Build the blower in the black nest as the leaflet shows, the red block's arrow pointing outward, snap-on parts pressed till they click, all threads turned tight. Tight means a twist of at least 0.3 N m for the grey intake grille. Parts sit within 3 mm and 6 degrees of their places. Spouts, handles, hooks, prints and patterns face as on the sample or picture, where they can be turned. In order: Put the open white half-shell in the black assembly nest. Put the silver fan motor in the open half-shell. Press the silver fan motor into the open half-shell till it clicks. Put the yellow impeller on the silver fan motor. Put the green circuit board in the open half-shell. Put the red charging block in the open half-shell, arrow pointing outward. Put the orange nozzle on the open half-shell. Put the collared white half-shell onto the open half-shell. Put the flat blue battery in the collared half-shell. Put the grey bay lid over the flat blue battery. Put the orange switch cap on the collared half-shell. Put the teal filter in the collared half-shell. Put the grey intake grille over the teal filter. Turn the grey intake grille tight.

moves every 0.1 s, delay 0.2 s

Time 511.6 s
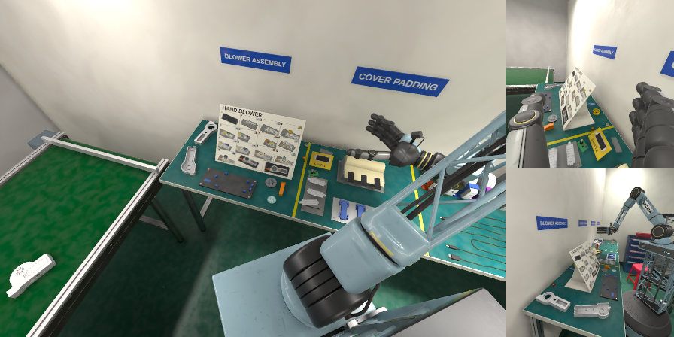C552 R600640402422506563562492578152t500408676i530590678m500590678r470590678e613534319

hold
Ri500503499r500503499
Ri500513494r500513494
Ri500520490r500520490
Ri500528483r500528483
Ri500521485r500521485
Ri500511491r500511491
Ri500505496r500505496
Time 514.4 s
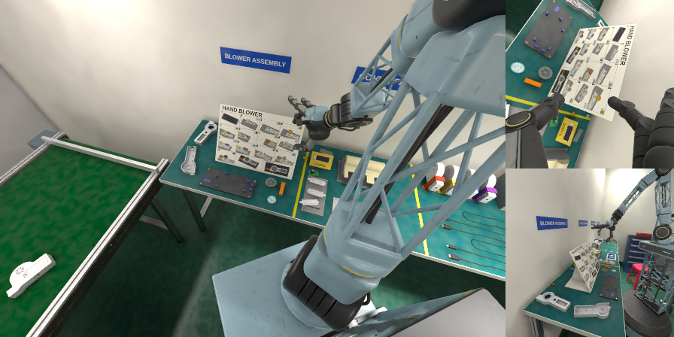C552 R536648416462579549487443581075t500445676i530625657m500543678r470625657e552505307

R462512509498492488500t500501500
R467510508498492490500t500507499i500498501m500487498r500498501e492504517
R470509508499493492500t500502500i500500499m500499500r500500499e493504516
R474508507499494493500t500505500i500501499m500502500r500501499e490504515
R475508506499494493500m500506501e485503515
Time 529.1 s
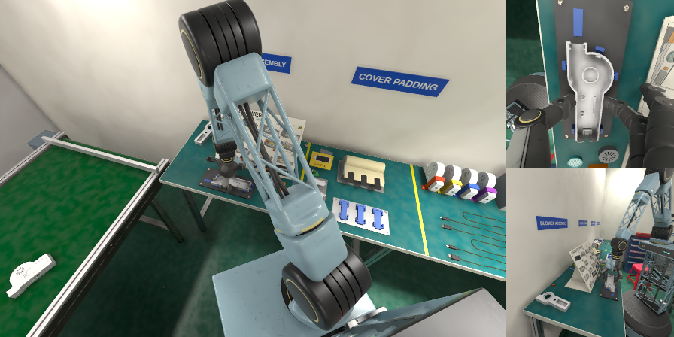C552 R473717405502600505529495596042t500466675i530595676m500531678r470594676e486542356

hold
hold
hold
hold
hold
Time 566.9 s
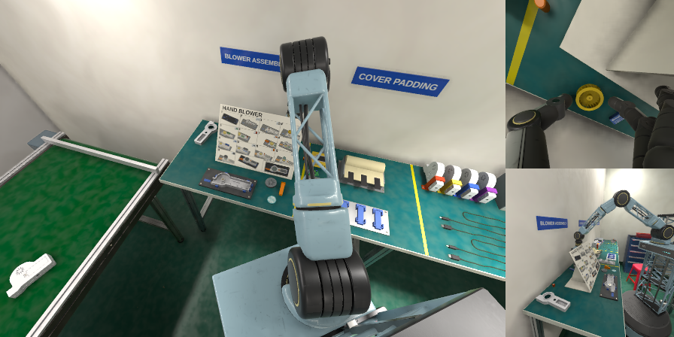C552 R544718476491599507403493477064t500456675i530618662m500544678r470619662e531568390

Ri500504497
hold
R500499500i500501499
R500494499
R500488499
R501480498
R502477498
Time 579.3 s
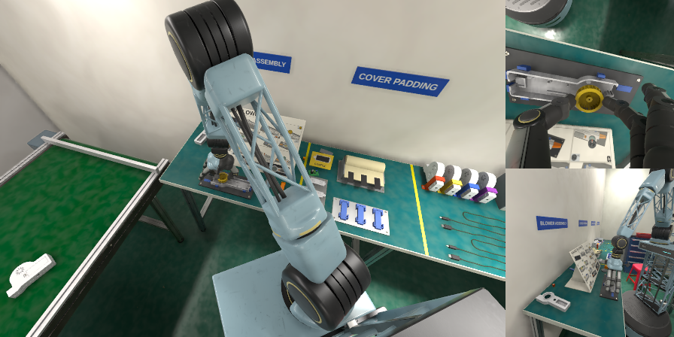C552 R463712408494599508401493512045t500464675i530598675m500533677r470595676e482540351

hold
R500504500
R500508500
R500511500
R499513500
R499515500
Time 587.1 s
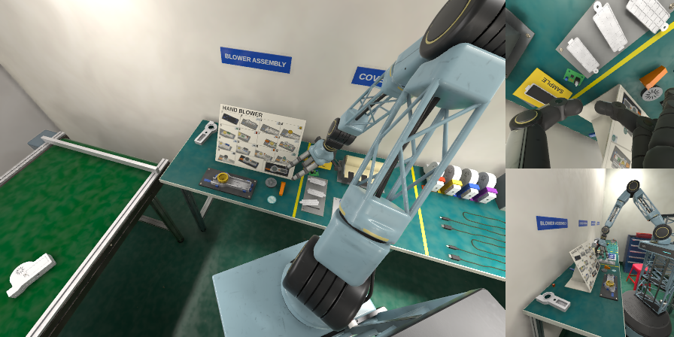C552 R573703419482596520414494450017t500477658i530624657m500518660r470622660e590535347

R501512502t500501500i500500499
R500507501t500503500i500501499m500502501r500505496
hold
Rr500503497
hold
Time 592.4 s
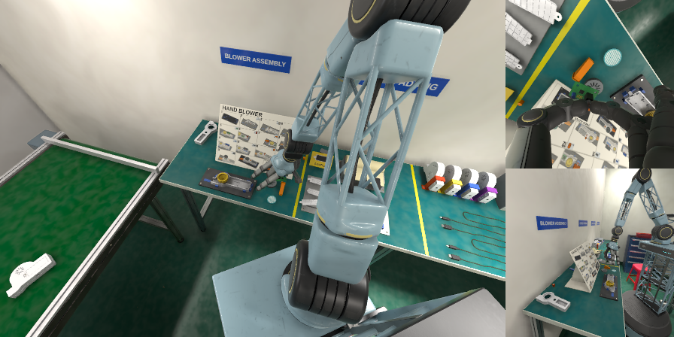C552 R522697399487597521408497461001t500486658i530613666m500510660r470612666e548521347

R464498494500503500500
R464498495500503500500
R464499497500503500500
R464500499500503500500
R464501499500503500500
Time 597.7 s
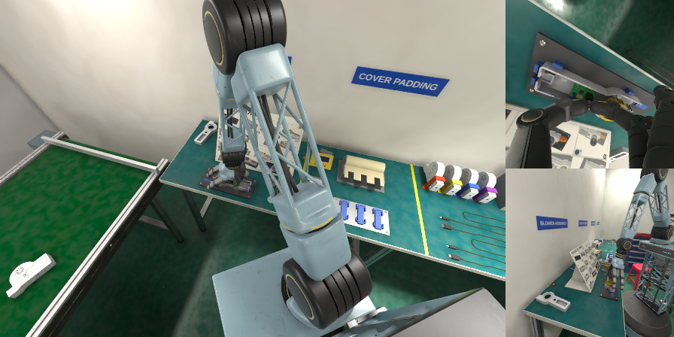C552 R474715405491597523402495483002t500485658i530614666m500510660r470612666e496537356

Rt500498500i500501499m500502500
Rt500497500m500503500
Rt500498500i500504497m500503500r500502499
Rt500499500i500509493r500507495
Ri500508493r500509493
R500499500i500507494m500501500r500508494
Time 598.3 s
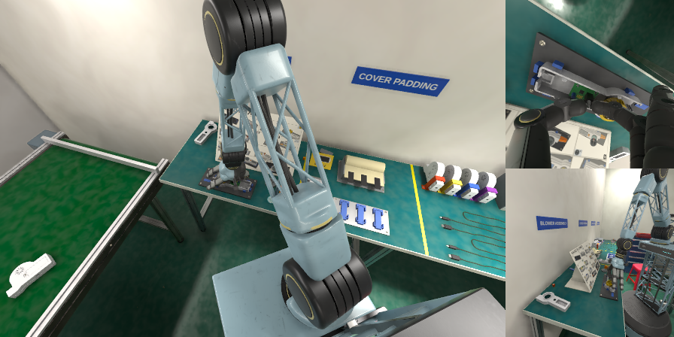C552 R474715405491597523402495483008t500483658i530616664m500514660r470615665e496537356

R500498500r500506495
R500493500500501501500r500504497
R501486501500503501500i500505496
R502482505500510505500i500505496
R502483510501519510500i500503497
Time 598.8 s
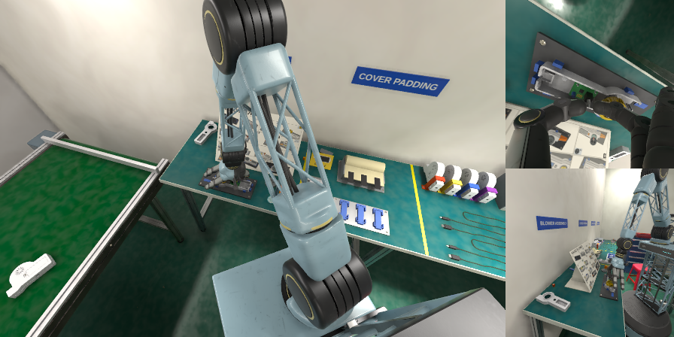C552 R475713405491597524401494484009t500482658i530621661m500515660r470624657e497535354

R504485514502525514500
R504485515502524515500i500502498e544494509
R502483515503521514500e545495509
R501482516503521515500e545496508
R502481519503523516500e546497507
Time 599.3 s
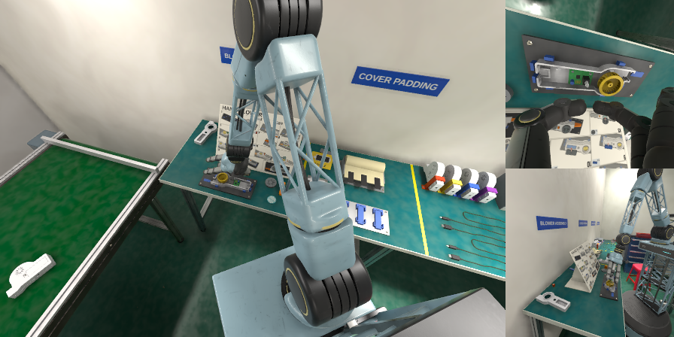C552 R475704411482593531405476518009t500482658i530622660m500515660r470625657e514531357

R501478521503525517500e542497504
R498473523503527516500e533496499
R495470524504529516500e519493493
R493468525504530515500e504491488
R491466525505531513500e490489485
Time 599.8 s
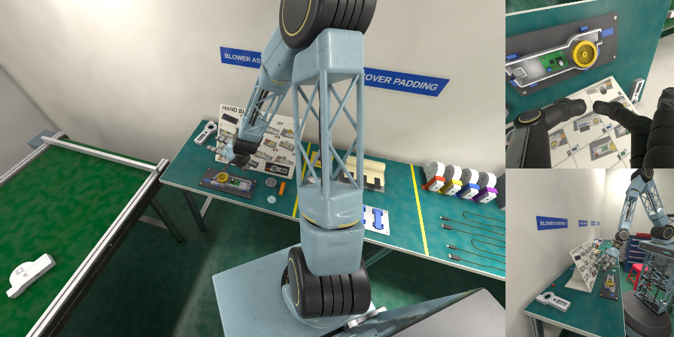C552 R474691423475585547435449557009t500482658i530623659m500515660r470625657e531528357

R488464526506531511500
R486464527506531510500
R485464529506531510500
R486465530505530510500
R487468531504529509500e479501494
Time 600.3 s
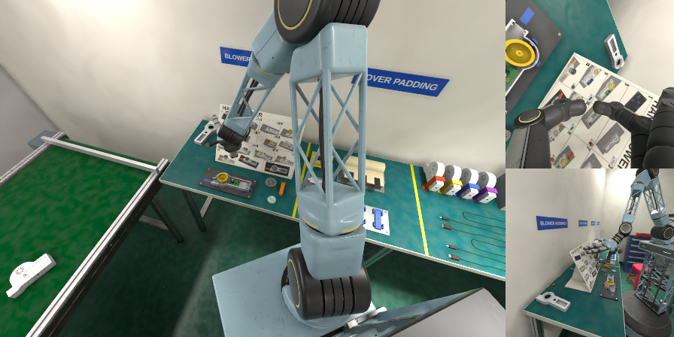C552 R469673437489576565485435574009t500482658i530623659m500515660r470625657e521523348

R487470533503529509500e488506504
R487471537501530509500e494511514
R489472543499531510500e495515521
R493475548497531511500e495520527
R496480552496531512500
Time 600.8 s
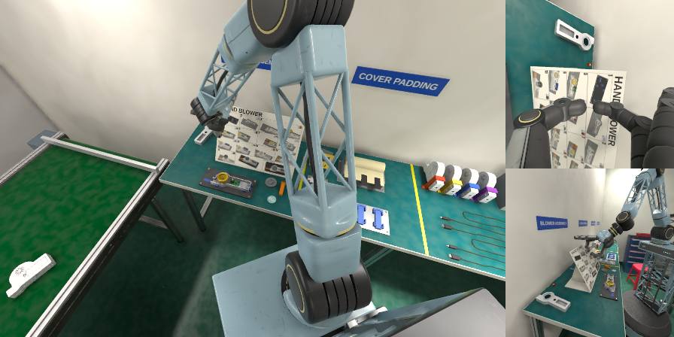C552 R463659453510573567531434568009t500482658i530623659m500515660r470625657e515526351

R500484552495530512500
R502487551495529513500
R504487548497529513500
R503486546500530513500
R501488541504531512500
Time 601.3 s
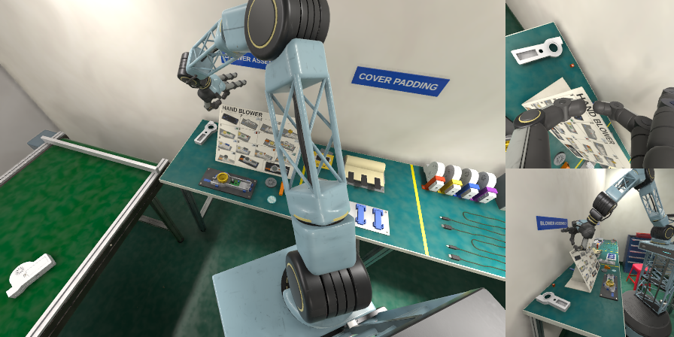C552 R462649481526584548578452540009t500482658i530623659m500515660r470625657e513542368

R500492538506531512500
R499504534508530511500
R499519532509529510500
R496537527509525507500
R494549523507519504500
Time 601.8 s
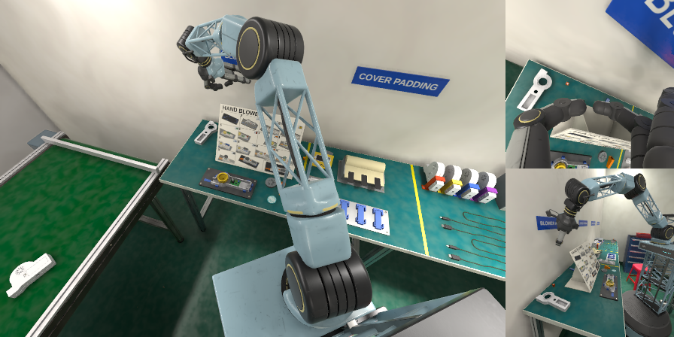C552 R462649499532586539595470488009t500482658i530623659m500515660r470625657e505560381

R493556517506514501500
R494559513505510500500e476545513
R493559508504507500500
R496558505504506500500
R500559501503505502500
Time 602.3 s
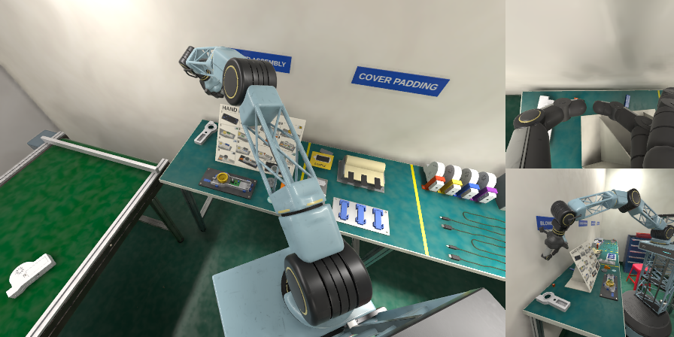C552 R460674507539584537589475463009t500482658i530623659m500515660r470625657e493585389

R504558498503503504500
R507550496503501505500
R509541494502501505500
R508528495501500504500e506498501
R506518496501500503500
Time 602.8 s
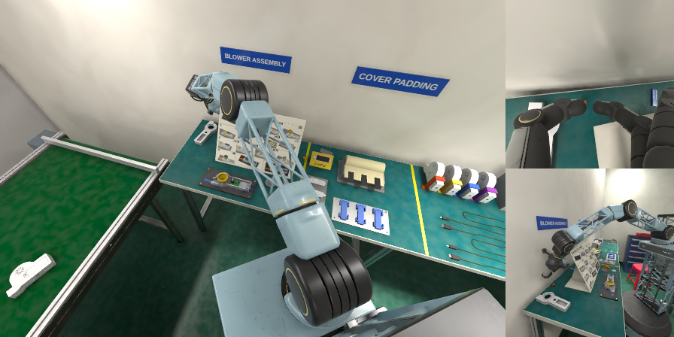C552 R461702507537585539588482456009t500482658i530623659m500515660r470625657e494595393

R502508498
R501502499500500501500
hold
hold
R498500501t500499500m500502500
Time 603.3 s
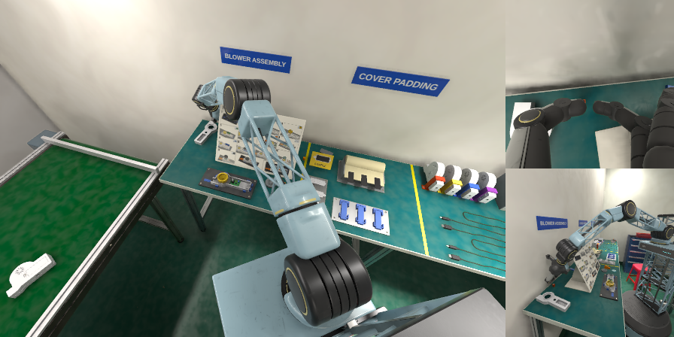C552 R463709506534585539588486455009t500482658i530623659m500515660r470625657e495594393

R497500502t500495500m500505500
R496500502t500494500m500506500
R497500501
R498500501
hold
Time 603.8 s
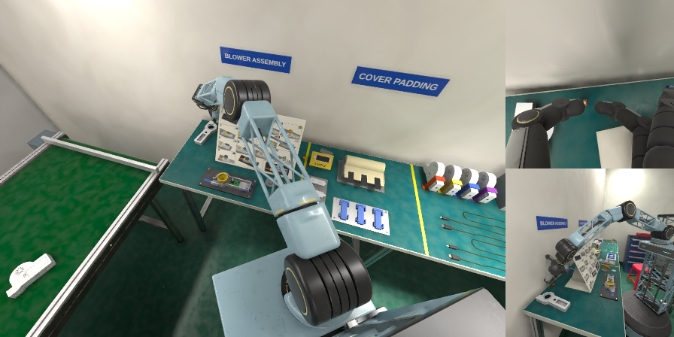C552 R462709507534586539588486455018t500478658i530623659m500520660r470625657e494596393

hold
hold
R499504498499499501500
R498509497497498503500
R498514497495497504500
R499517498495497504500
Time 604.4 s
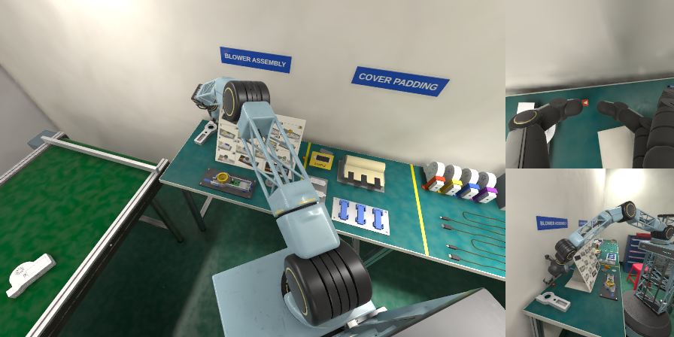C552 R461710506533586539589486456021t500477657i530623659m500521660r470625657e495596394

R500517499496498503500
R501515501
R502512503500499501500
R503510504
hold
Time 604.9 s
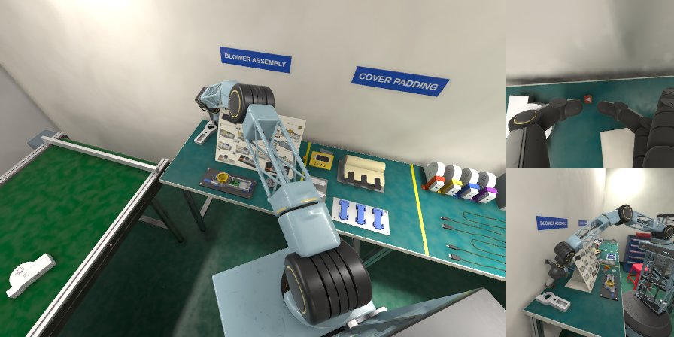C552 R461718506527590534591487460021t500477657i530623659m500521660r470625657e498602396

R501502500
hold
hold
hold
R500501500
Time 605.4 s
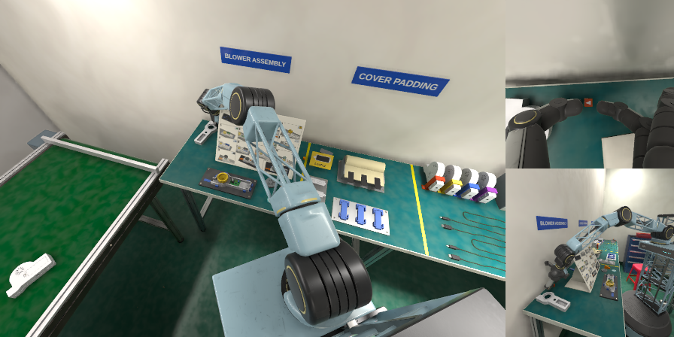C552 R461720506527590535591488460021t500477657i530623659m500521660r470625657e498603396

R500503500
R500504500
R500504500
R500503500
R500503500
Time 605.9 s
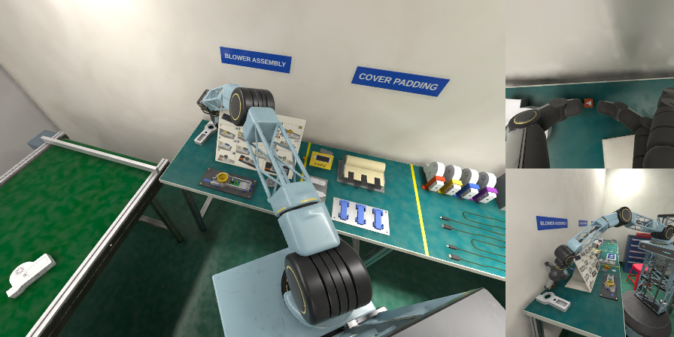C552 R461721506527590535591488460021t500477657i530623659m500521660r470625657e498604396

R500503500
R500503500
R500503500
R500503500
R500503500
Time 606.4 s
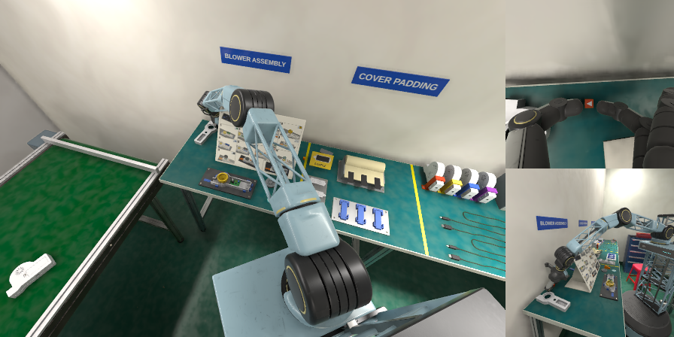C552 R461723506527590535591488460021t500477657i530623659m500521660r470625657e498605397

R500503500
R500500500t500500501
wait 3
Rt500499501
hold
R501500500
R501497500
R501494500
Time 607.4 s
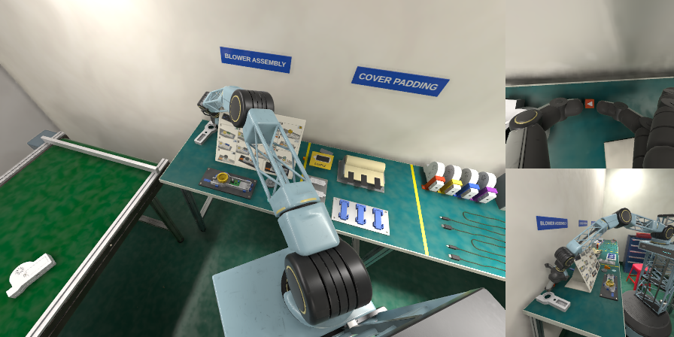C552 R461724506527590535591488460021t500477658i530623659m500521660r470625657e498606397

R500494500
R500497500
Rt500500499
hold
Rt500502499i500502498m500498500
Rt500505500m500495500
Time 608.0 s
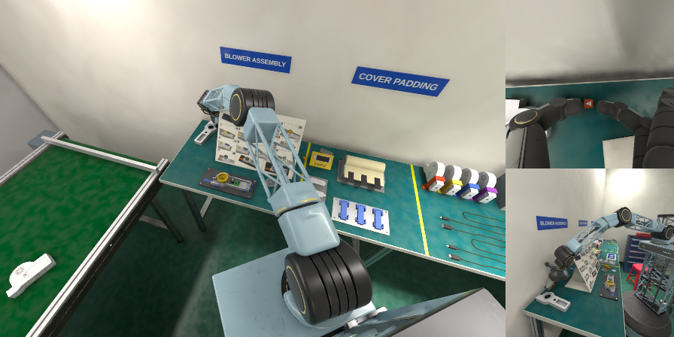C552 R461722507527590535591488460021t500477658i530623659m500521660r470625657e498604397

hold
Rt500504500m500495500
Rt500503500m500495500
Rt500503500m500495500
Rt500499500m500499500
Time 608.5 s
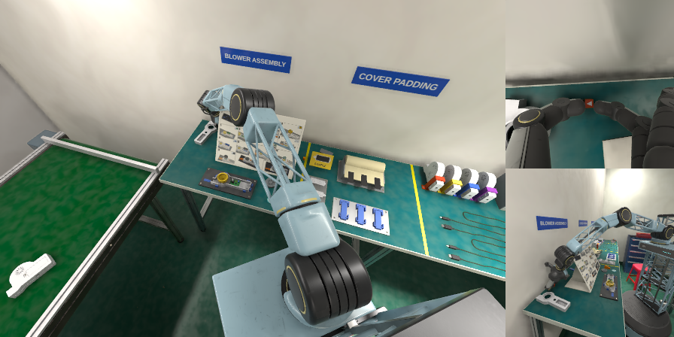C552 R461722506527590535591488460010t500481658i530622660m500515660r470625657e498604397

Rt500501498i500501499m500496497r500499501
Rt500504497i500498502m500492495r500495504
Rt500506496i500494505m500490494r500492507
Ri500492506r500493506
Rt500507497i500492506m500490496r500492506
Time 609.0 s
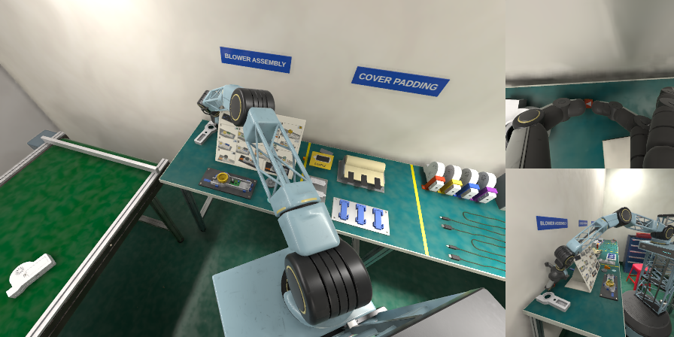C552 R461722506527590535591488460007t500482657i530617663m500513659r470619662e498604397

Ri500494504m500491496r500491506
Ri500498501r500493505
Rt500508496m500490495r500492505
Ri500502498r500492505
R500497500
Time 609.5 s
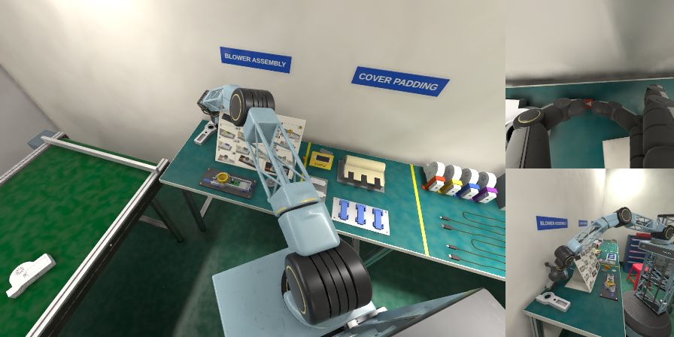C552 R461722506527590535591488460007t500482657i530604673m500513659r470609669e498604397

R500494500r500495503
R500488500
R500483500500501499500
R498475500500500497500
R494470500501499496500
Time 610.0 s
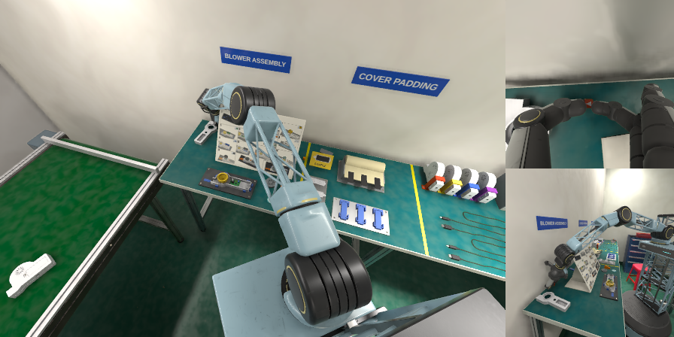C552 R461718507527590535591488460007t500482657i530602674m500513659r470601674e498602396

R493466500501499496500
R493465500501499496500
R494464502500499497500
R494463502499498497500
R496460502499498497500
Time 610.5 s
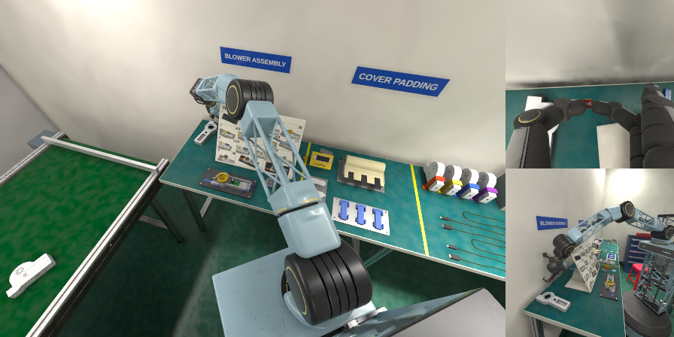C552 R458699507532587536591482462007t500482657i530602674m500513659r470601674e496594393

R496456501499497497500e496483494
R498453500498496498500e500479493
R499449499498496500500e505474492
R500445496498495501500e509468491
R497444492497493500500
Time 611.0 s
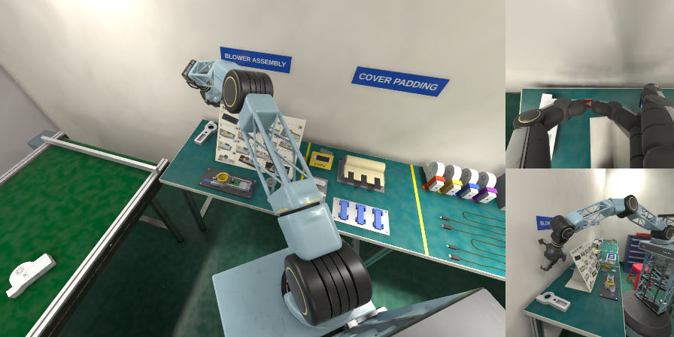C552 R457678507533587536592479467007t500482657i530602674m500513659r470601674e496584390

R492448488497490498500
R485458485497487496500
R478478482496483494500
R472499480495480492500
R465519479494477491500
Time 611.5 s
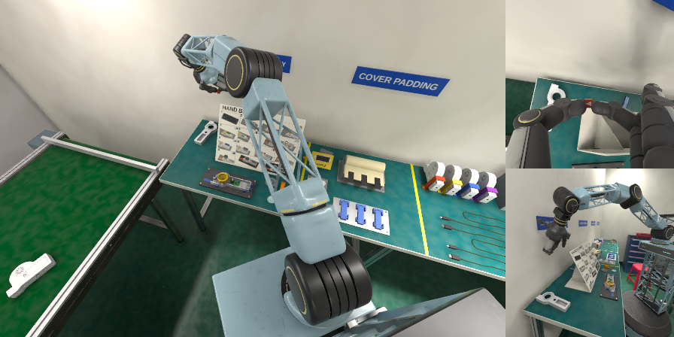C552 R451655501529588538596473488007t500482657i530602674m500513659r470601674e499569384

R461528478493476491500
R459531474491474493500
R461530471491473494500
R468530466493473494500e496494495
R475532462495473494500e499487492
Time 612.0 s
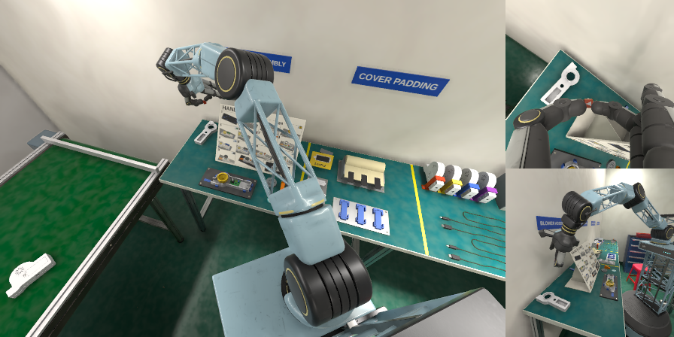C552 R430669487524589539584461538007t500482657i530602674m500513659r470601674e493572383

R482535461498474496500
R489536463499475498500
R494534467500477501500
R496533471500479503500
R499532475500482506500
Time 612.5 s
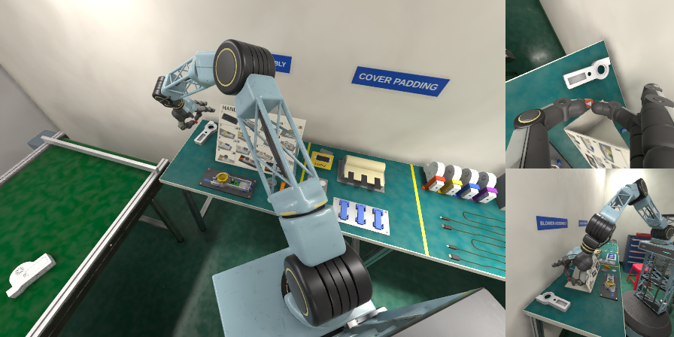C552 R423687468510589545557458570007t500482657i530602674m500513659r470601674e495564380

R500530477499484507500
R502528478498487509500
R502526479497490510500
R503525480495493511500
R503524480494495511500
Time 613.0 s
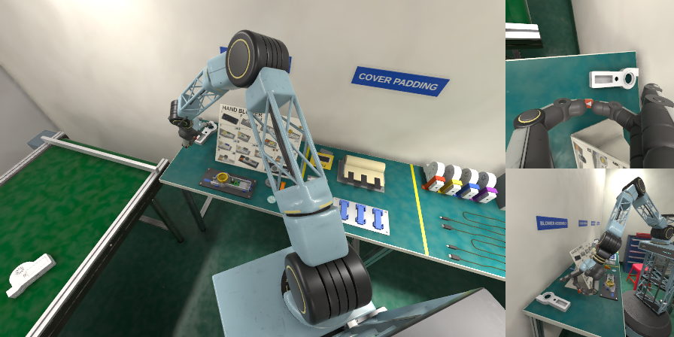C552 R423702456487589543544467583007t500482657i530602674m500513659r470601674e504561381

R503525482493497511500
R503524484492499511500
R503521488493500509500
R503518492495500507500e512511509
R501512495497499504500e507508506
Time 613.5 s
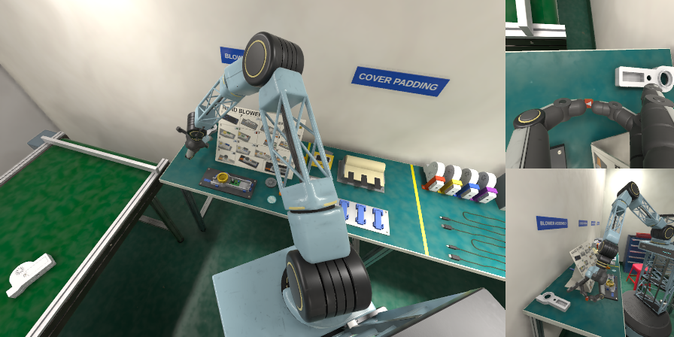C552 R424713448471590532545483588007t500482657i530602674m500513659r470601674e513565386

R501509497
hold
hold
hold
hold
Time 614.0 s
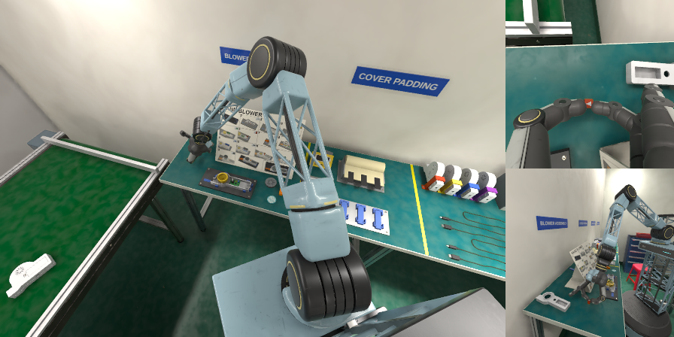C552 R424716447468590529545487589007t500482657i530602674m500513659r470601674e514568388

hold
R500502500499500501500
R501505500
R501506501500500501500
R500506500500500501500
R499505499500500502500
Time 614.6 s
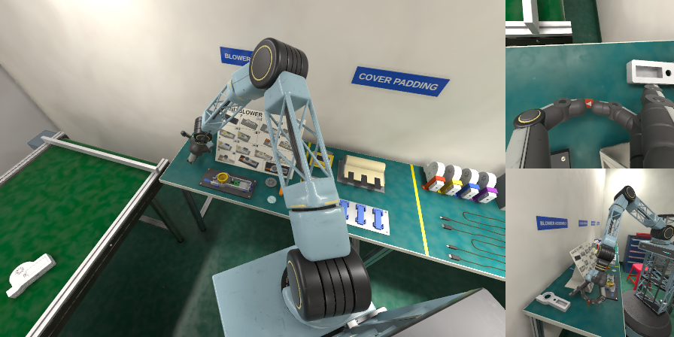C552 R424718447467590529545488589007t500482657i530602674m500513659r470601674e514569389

R501505500
R501505500
R500505500
R500505500
R500504500
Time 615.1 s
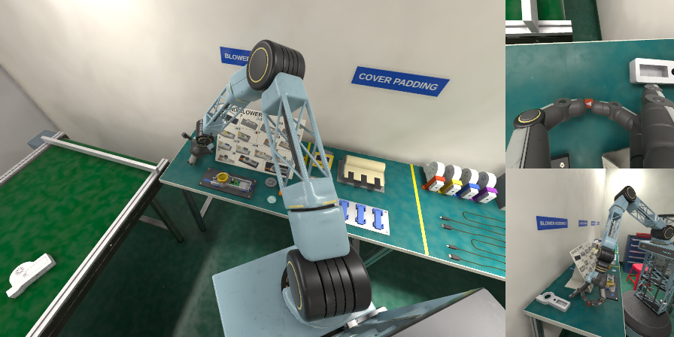C552 R424721447465589529545489589007t500482657i530602674m500513659r470601674e513570389

R500504500
R501505500
R500500500
hold
hold
